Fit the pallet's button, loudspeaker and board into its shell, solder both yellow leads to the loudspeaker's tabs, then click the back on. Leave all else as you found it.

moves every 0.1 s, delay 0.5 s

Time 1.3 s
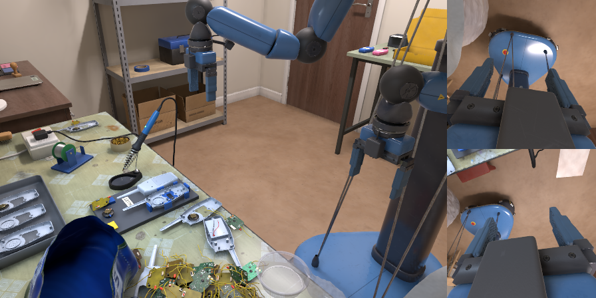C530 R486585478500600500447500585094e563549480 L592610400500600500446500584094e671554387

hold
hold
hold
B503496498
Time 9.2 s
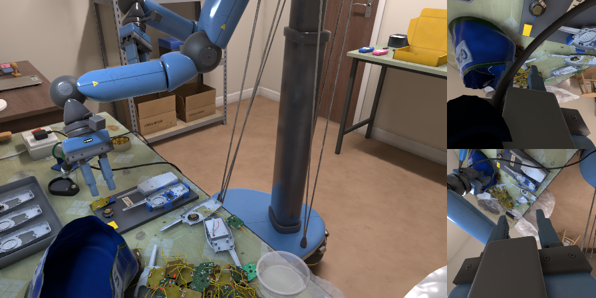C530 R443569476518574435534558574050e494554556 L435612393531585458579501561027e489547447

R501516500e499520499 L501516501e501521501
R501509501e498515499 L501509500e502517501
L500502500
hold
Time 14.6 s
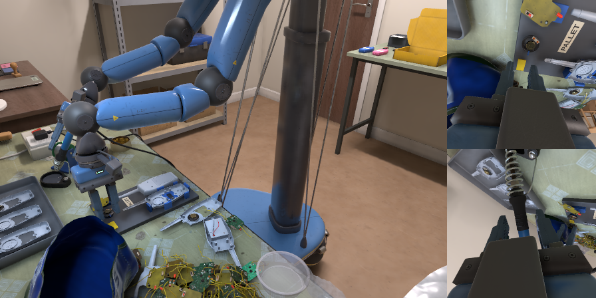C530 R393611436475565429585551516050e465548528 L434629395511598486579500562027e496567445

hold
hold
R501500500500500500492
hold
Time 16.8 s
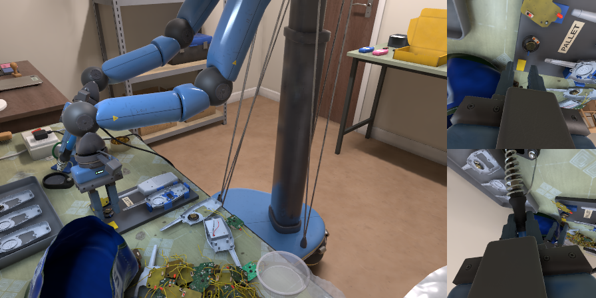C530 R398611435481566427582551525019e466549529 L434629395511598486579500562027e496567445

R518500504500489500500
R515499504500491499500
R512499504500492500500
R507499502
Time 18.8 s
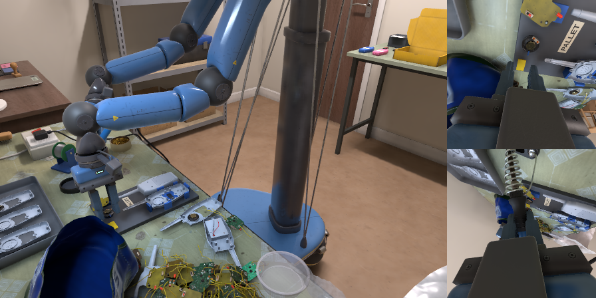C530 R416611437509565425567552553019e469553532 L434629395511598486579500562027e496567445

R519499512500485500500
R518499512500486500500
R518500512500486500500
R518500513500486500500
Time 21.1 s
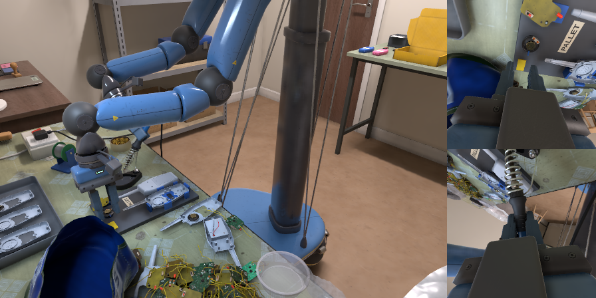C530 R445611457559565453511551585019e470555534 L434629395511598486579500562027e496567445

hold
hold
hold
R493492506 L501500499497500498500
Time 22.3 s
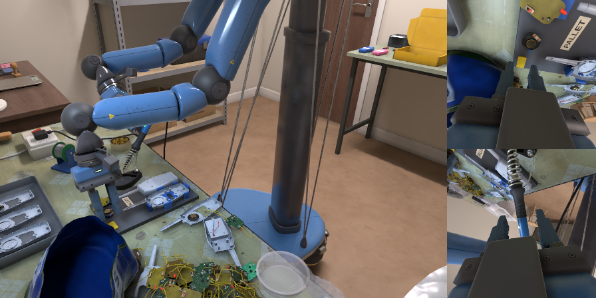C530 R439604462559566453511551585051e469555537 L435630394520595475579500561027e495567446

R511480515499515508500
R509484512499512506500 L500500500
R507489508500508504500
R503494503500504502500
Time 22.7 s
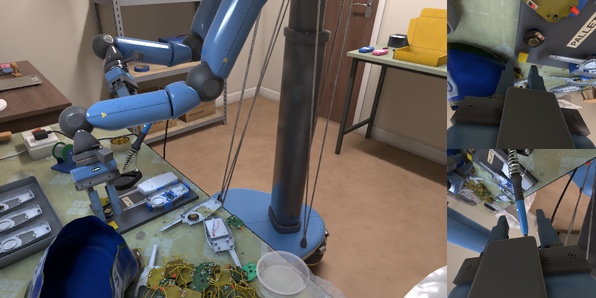C530 R439594470543570443521553582051e478564546 L436629393531586460580500560027e491565447

R501498501
hold
hold
L500505501
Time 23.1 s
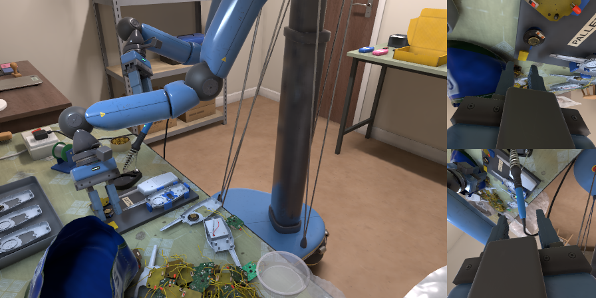C530 R444586476523573436531557576051e491571555 L436629393532585458579500561027e490565448

L500511501
L500513500
L500511500500499500500
L500506500
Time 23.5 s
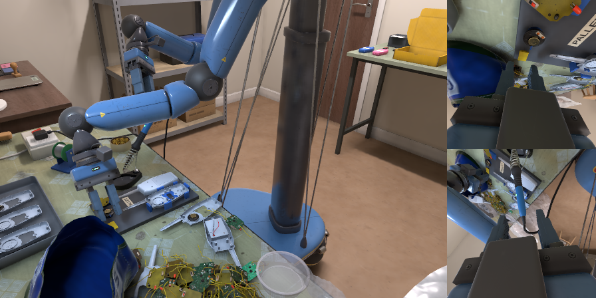C530 R444585476521574436532557576051e493572556 L436629393532585458580500561027e490565448

hold
hold
L501500500500500500497
L501500500500500500496
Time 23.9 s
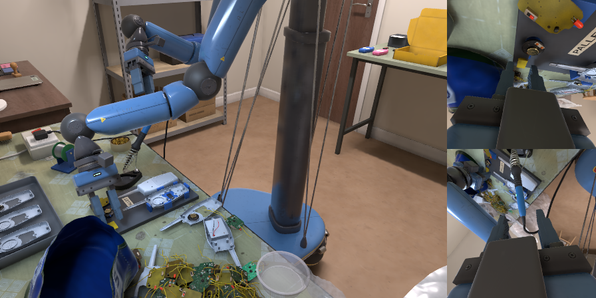C530 R444585476521574436532557576051e493571556 L436634393532585458579500561027e489565447

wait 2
L500500500500500500497
hold
L500499500500500500497
hold
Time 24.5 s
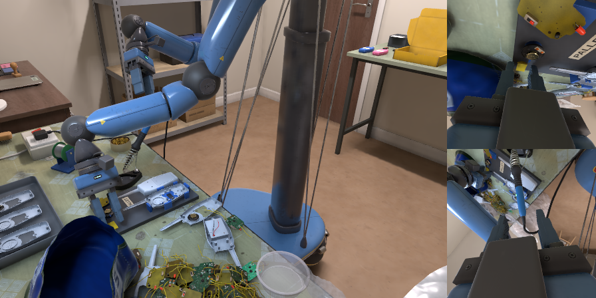C530 R444585476521574436532557576051e493571556 L436635393533585458579500561023e488564447

L500500500500500500497
hold
hold
hold
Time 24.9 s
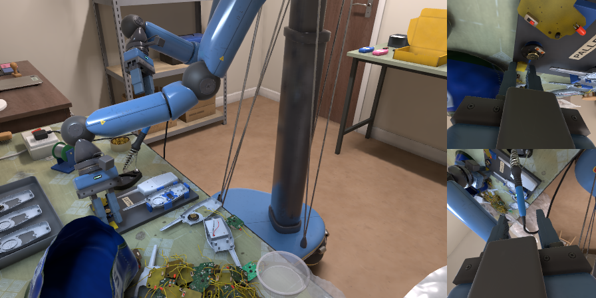C530 R444585476521574436532557576051e493571556 L436635393533585458579500561017e488564447

L500489500
L502480503
L513483512
L525491523
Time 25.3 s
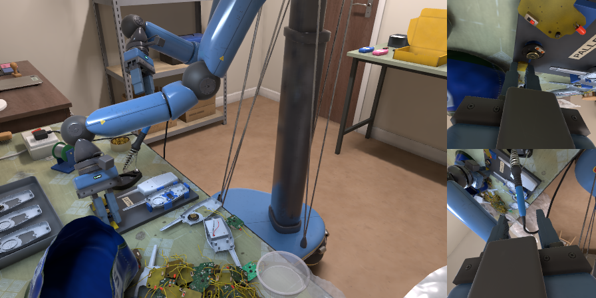C530 R444585476521574436532557576051e493571556 L436635393533585458579500561015e488564447

L533496531
L537499535
L538500536
L537501535
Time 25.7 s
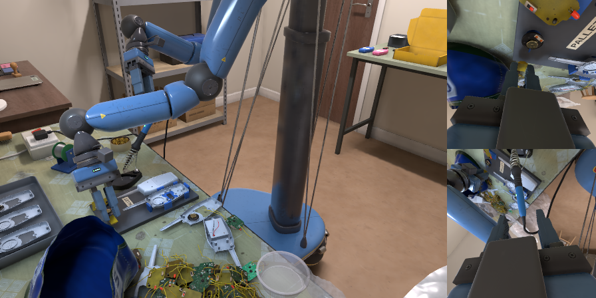C530 R444585476521574436532557576051e493571556 L437629394532585458579500561015e490565448

L535501533
L531503529
L519509518
L507514507
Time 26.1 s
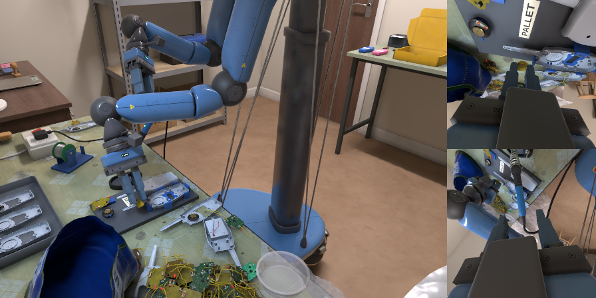C530 R444585476521574436532557576051e493571556 L452628408532585458579500561015e506572456

L502510501
L500503500
hold
hold
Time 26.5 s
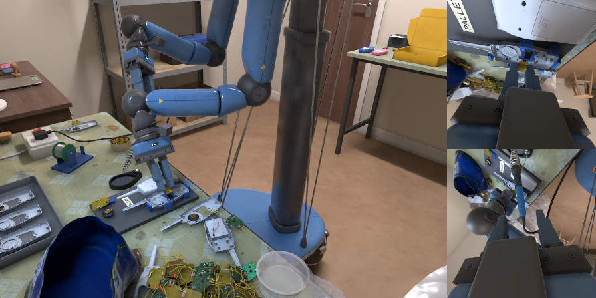C530 R444585476521574436532557576051e493571556 L466629421532585458579500561015e524575463

L500500500
hold
L499501500
L499503500
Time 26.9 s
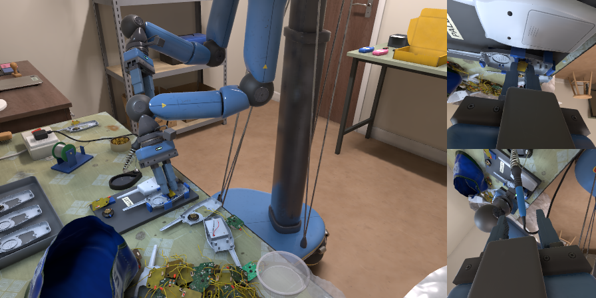C530 R444585476521574436532557576051e493571556 L467632422533585458579500561015e525575463

L499505500500501500500
L500505500
hold
hold
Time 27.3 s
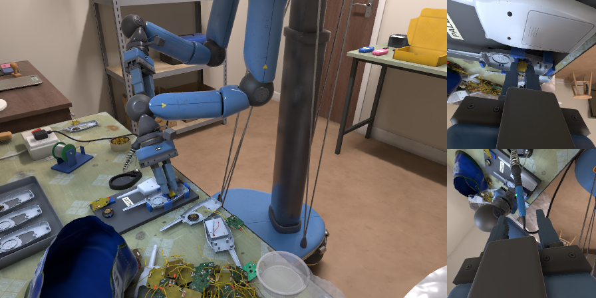C530 R444585476521574436532557576051e493571556 L467632422533585458579500561015e525575463

L500501500500500500504
hold
hold
hold
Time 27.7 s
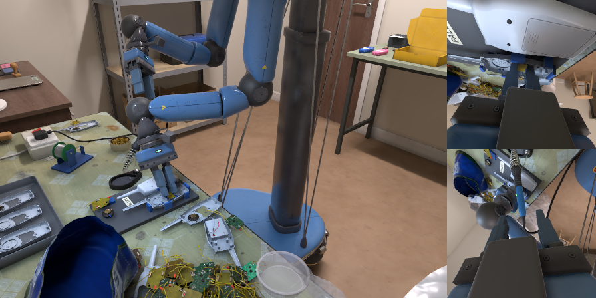C530 R444585476521574436532557576051e493571556 L466634422532585458579500561015e525575463

hold
hold
L500490500
L498481499501500500505
L490483494504503502500
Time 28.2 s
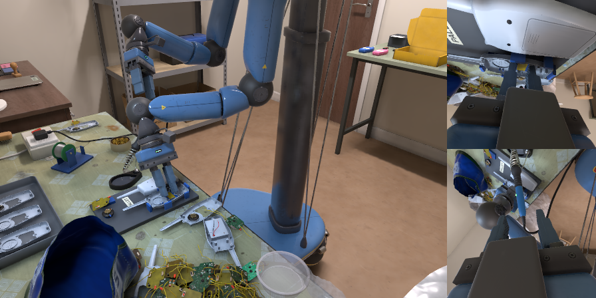C530 R444585476521574436532557576051e493571556 L466634422532585457579500561020e525575463

L480490490508507504500
L473495487511509505500
L469498485512510506500
L468500485512511506500
L469501486512511506500
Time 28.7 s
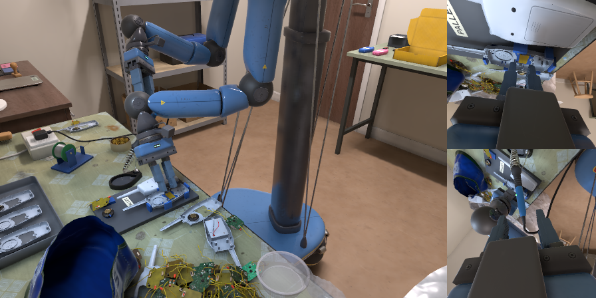C530 R444585476521574436532557576051e493571556 L465629421532585459580500560019e525575463

L469501486513510506500
L469502485513510506500
L469503486512510506500
L470504487511510506500
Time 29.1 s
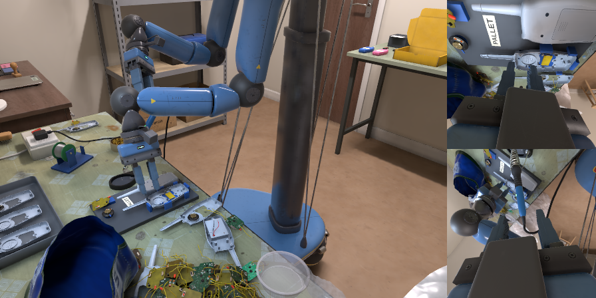C530 R444585476521574436532557576051e493571556 L453628415520593470588497548025e518574460

L476503489509508505500
L483502492507506504500
L492501496504503503500
L498499499501501501500
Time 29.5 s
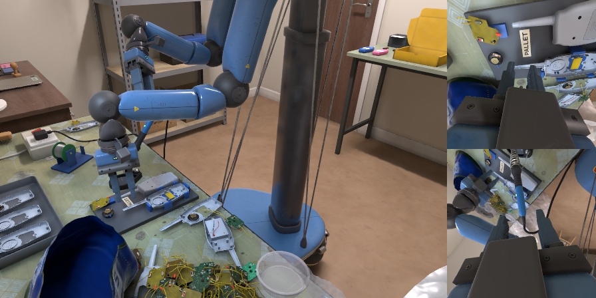C530 R444585476521574436532557576051e493571556 L439629409508599487594497533025e507572453

hold
hold
L501505501500499500500
L501510501500498500500
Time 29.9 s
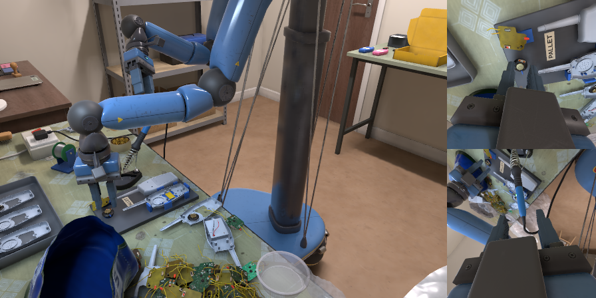C530 R444585476521574436532557576051e493571556 L429630405500600500598500521025e498568446

L500511501500498500500
L500509501500498500500
L500505500
hold
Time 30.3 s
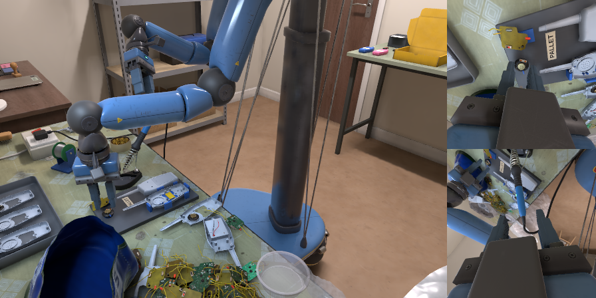C530 R444585476521574436532557576051e493571556 L429630405500600500598500521025e498568446

hold
L501500500500500500494
hold
hold
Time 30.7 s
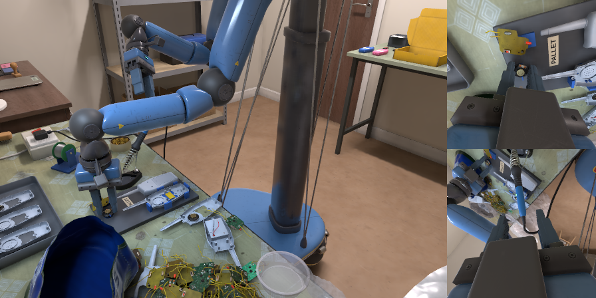C530 R444585476521574436532557576051e493571556 L429635405500600500597500524025e498568446

L500501501500500500494
hold
L500501500500500500495
hold
L500501500500500500496
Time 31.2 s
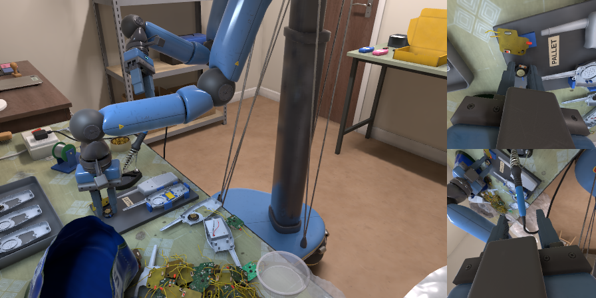C530 R444585476521574436532557576051e493571556 L429635405500600500597500524019e498568446

L500501500500500500504
hold
hold
hold
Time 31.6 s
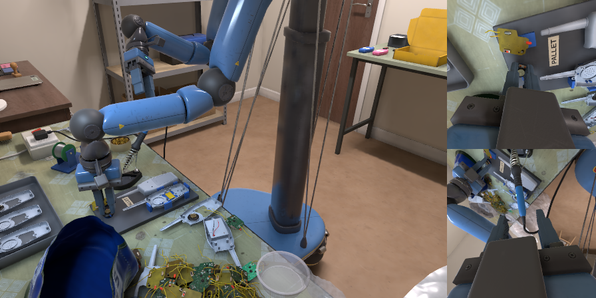C530 R444585476521574436532557576051e493571556 L429634405500600500597500524013e498568446

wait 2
L502492501
L507485503
L519488508
L532495514
L540499517
L542500518
L540500517
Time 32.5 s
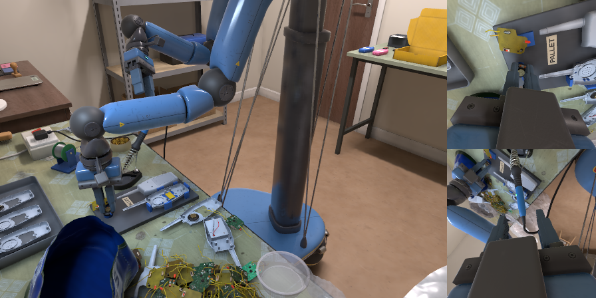C530 R444585476521574436532557576051e493571556 L430632405500600499597500524013e498568446

L537501516
L525505511
L513509506
L505507502
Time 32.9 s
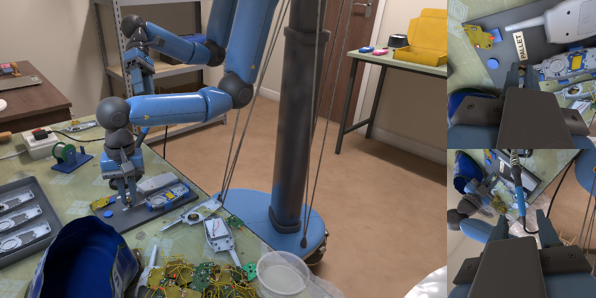C530 R444585476521574436532557576051e493571556 L447630412500600499597500524013e515574455

hold
hold
hold
hold
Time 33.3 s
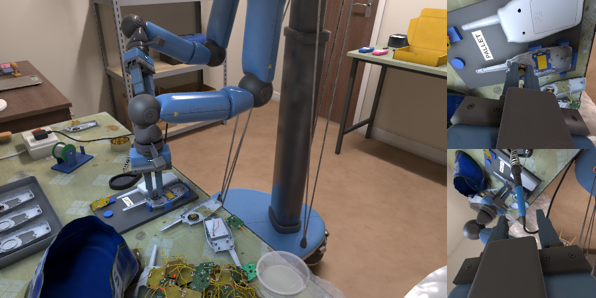C530 R444585476521574436532557576051e493571556 L458631417500600500597500524013e524575461

hold
L500502500
L500504499
L500505499
L500506500
L500507501
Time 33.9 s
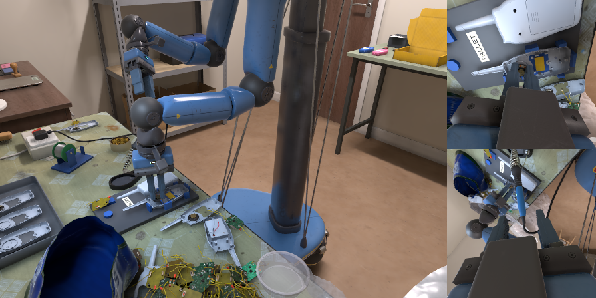C530 R444585476521574436532557576051e493571556 L459633417500600500597500524013e525575462

L500508501
L500511500
L501513501
L501514501
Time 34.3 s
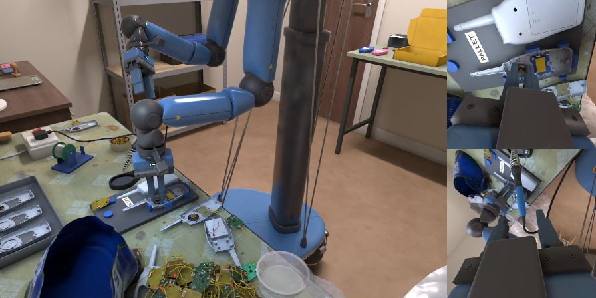C530 R444585476521574436532557576051e493571556 L459634417500600500597500524013e525575462

L501513501
L501509501
L501505501
L501501501
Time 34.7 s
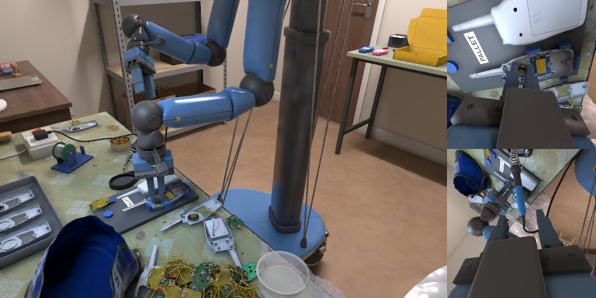C530 R445585477521574435532557576051e493571556 L459635417500600499597500524013e525575461

L501497501
hold
L500498500
L500499500
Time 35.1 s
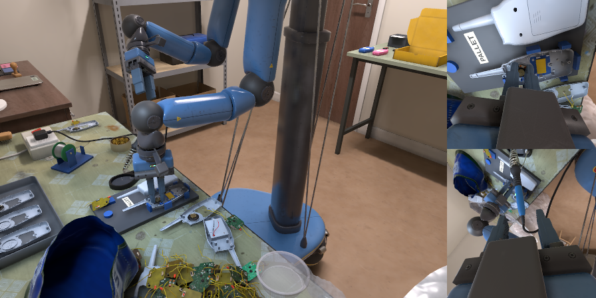C530 R445585477521574436532557576051e493571556 L459635417500600499597500524013e525575461

hold
hold
L500501500
L500502500
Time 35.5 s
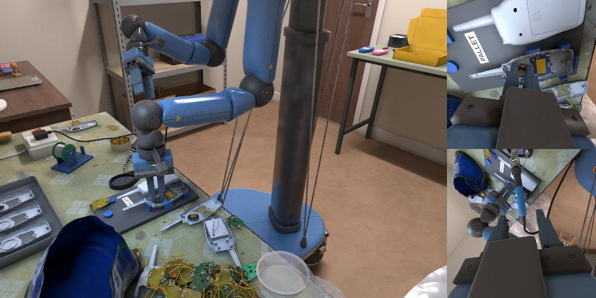C530 R444585476521574436532557576051e493572556 L459634417500600500597500524013e525575462

hold
hold
hold
L500500500500500500510
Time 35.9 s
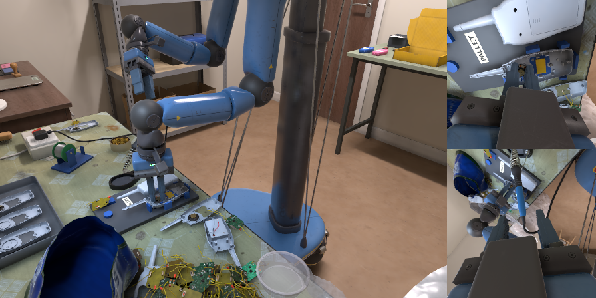C530 R444585476521574436532557576051e493571556 L459634417500600500597500524013e525575462

L500500500500500500504
hold
hold
hold
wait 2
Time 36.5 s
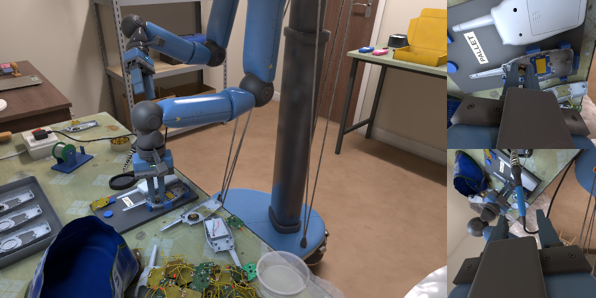C530 R444585476521574436532557576051e493571556 L459635417500600500597500524013e525575462

hold
L498491500500497499527
L495484500500492498500
L486487498499482497500
L478494497498473495500
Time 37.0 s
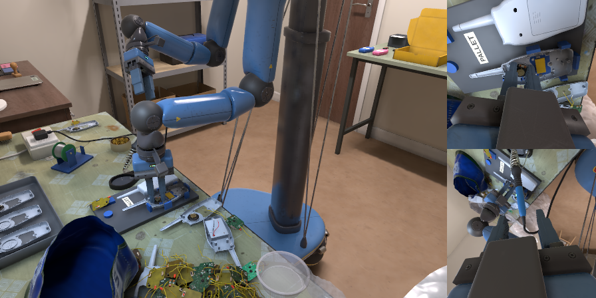C530 R444585476521574436532557576051e493571556 L459635417500600500597500524017e525575461

L475498497499468494500
L475498497499467494500
L475498497499467493500
L475499497498468494500
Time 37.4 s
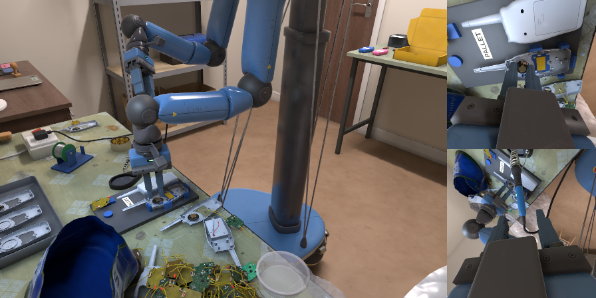C530 R444585476521574436532557576051e493571556 L457631417502600500594498533017e524575461

L474500497498468494500
L474500498499467494500
L474501498499467494500
L474502498498467494500
